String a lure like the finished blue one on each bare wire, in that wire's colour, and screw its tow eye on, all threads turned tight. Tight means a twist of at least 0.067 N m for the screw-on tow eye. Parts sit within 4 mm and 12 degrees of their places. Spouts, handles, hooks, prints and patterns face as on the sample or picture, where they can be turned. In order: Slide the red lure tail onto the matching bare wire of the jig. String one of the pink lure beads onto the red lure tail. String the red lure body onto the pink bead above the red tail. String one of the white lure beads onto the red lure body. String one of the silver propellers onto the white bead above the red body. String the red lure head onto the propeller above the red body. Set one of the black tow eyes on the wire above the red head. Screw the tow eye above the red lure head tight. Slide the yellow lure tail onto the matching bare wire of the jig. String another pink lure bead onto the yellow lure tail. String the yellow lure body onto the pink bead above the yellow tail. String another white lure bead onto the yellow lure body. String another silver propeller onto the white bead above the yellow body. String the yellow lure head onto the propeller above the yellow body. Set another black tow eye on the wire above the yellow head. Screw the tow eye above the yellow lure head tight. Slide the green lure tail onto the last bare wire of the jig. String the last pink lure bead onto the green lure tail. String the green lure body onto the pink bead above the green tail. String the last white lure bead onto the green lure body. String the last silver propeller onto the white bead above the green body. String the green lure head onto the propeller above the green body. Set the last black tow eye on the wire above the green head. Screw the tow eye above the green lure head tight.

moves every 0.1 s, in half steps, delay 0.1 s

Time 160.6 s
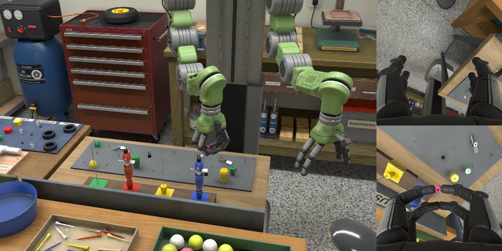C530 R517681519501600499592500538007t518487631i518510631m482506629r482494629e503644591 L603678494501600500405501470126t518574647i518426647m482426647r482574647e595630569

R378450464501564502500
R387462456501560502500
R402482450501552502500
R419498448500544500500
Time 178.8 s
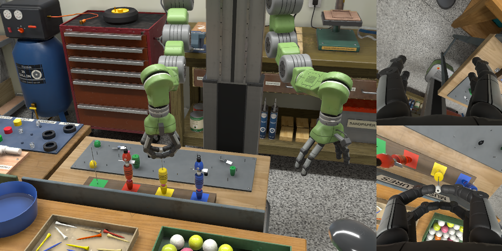C530 R481673501500600501599499516007t519487630i518510630m482506630r482494630e488630575 L603678494501600500405501470126t518574647i518426647m482426647r482574647e595630570

R500502504
hold
hold
hold
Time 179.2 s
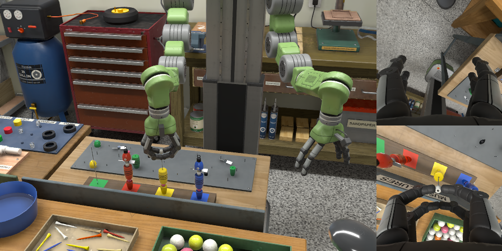C530 R481673501500600500599500516007t519487630i518510630m482506630r482494630e488631575 L603678494501600500405501470126t518574647i518426647m482426647r482574647e595630570

R499502505
R499508505
R499514505
R499518503
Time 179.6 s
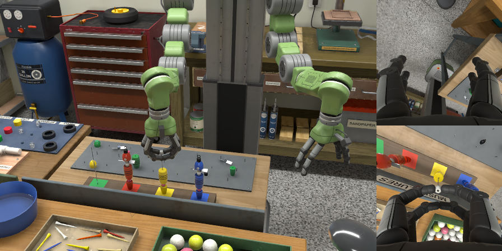C530 R481675501500600500599500516007t519487630i518510630m482506630r482494630e488632576 L603678494501600500405501470126t518574647i518426647m482426647r482574647e595630570

R499526503
R499534503
R498542504
R498546504
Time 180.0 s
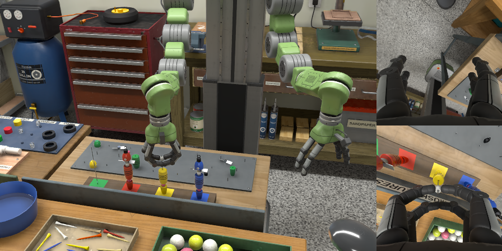C530 R481681501500600500599500516007t519487630i518510630m482506630r482494630e488634577 L603678494501600500405501470126t518574647i518426647m482426647r482574647e595630570

R499538503
R499526503
R499512503
hold
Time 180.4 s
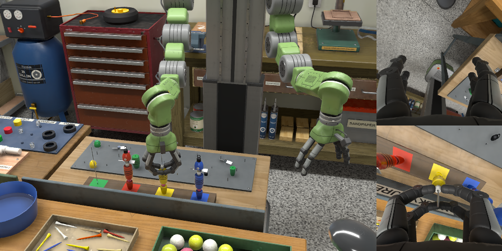C530 R481689501500600500599500516007t519487630i518510630m482506630r482494630e488636578 L603678494501600500405501470126t518574647i518426647m482426647r482574647e595630570

hold
R499500503t500504498i500493497m500495497r500505497
Rt500501499i500497499m500498499r500502499
R499502503t500499500i500501500m500501500r500499500
Rt500499500
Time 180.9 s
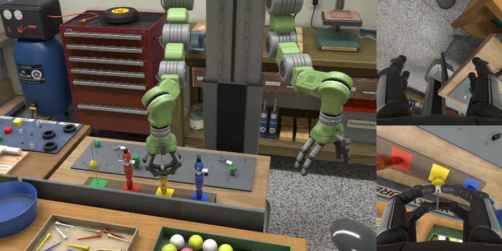C530 R481689501500600500599500516008t519487631i518511631m482506630r482494630e488636578 L603678494501600500405501470126t518574647i518426647m482426647r482574647e595630570

Rt500498500i500502500m500502500r500498500
Rt500498500i500502500m500502500r500498500
R499484505t500494500i500506500m500507500r500493500
R500464507500498500500m500510500r500490500
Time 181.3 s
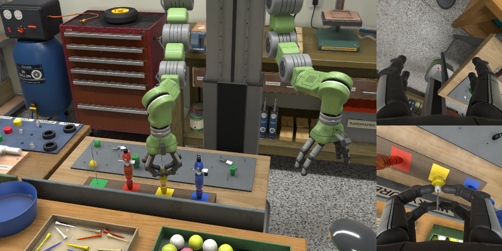C530 R481689501500600500599500516012t519484631i518513631m482508630r482492630e488636578 L603678494501600500405501470126t518574647i518426647m482426647r482574647e595630570

R502436511500492500500t500498499
R504420521500486500500t500501500
R508420537500484500500
R512438554500482500500
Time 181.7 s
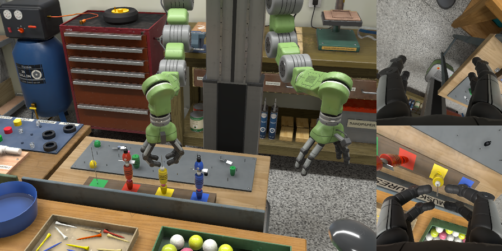C530 R481678503500600499598500521021t519481630i518518631m482517630r482483630e489635578 L603678494501600500405501470126t518574647i518426647m482426647r482574647e595630570

R518468569502482499500
R528498577503480501500
R549528580503478501500
R568550581503476501500
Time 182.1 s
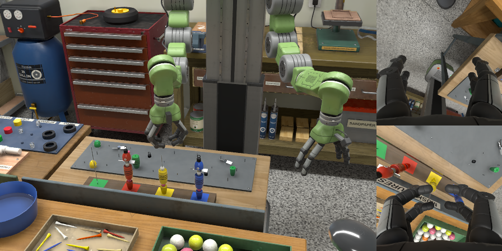C530 R485671515500600499594500533020t519482631i518518631m482518630r482482630e491636588 L603678494501600500405501470126t518574647i518426647m482426647r482574647e595630570

R582564574502474499500
R588572564502472499500
R588574557502472499500
R589576554502472499500
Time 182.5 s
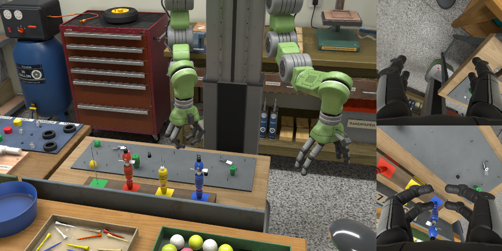C530 R501683530500600499587501550020t519482631i518518631m482518630r482482630e497647603 L603678494501600500405501470126t518574647i518426647m482426647r482574647e595630569

R590576553502474499500
R589576551500474500500
R587572550499474498500
R581570549501474497500
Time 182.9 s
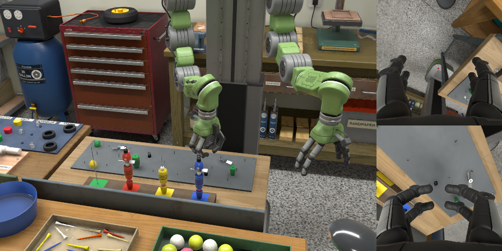C530 R519699540499600500575501566020t519482631i518518631m482518630r482482630e501656613 L603678494501600500405501470126t518574647i518426647m482426647r482574647e595630569

R571560544501478497500
R558548537499482498500
R541534529499488498500
R527522521
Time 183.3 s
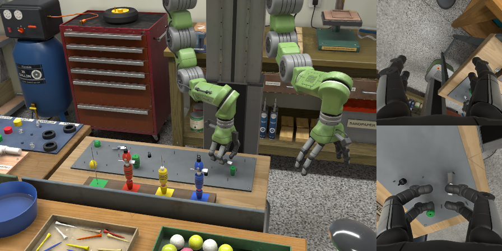C530 R535712549500600500564500577020t519482631i518518631m482518630r482482630e504660619 L603678494501600500405501470126t518574647i518426647m482426647r482574647e595630569

R516512514499498498500
R508506509
Re500474500
hold
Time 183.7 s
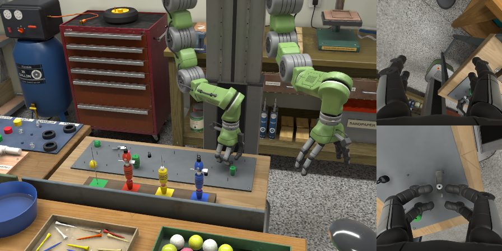C530 R539715552500600500561500579020t519482631i518518631m482518630r482482630e504660621 L603678494501600500405501470126t518574647i518426647m482426647r482574647e595630569

hold
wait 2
R499510503t500507499i500495499m500495500r500505500
R499520503
R499520503t500506500i500495500
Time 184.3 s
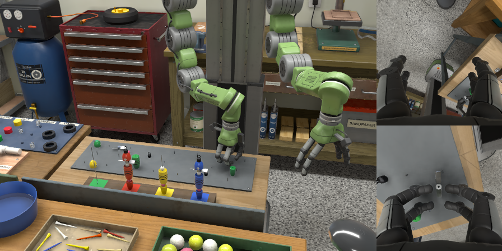C530 R539716552500600500561500579019t519483631i518517631m482517630r482482630e504661621 L603678494501600500405501470126t518574647i518426647m482426647r482574647e595630569

R499512503500500500500t500503500i500495500m500495500r500505500
Ri500498500m500495500r500505500
Rt500497500i500501500
Rm500495500r500505500
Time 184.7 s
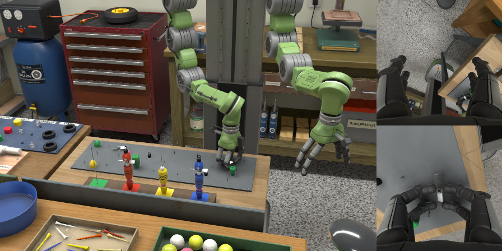C530 R539719552500600500561500579008t519489630i518513631m482511630r482489630e504661621 L603678494501600500405501470126t518574647i518426647m482426647r482574647e595630569

Rm500495500r500505500
Rr500505500
Rt500503500i500497499m500499499r500501499
Rt500505498i500493497m500496497r500504497
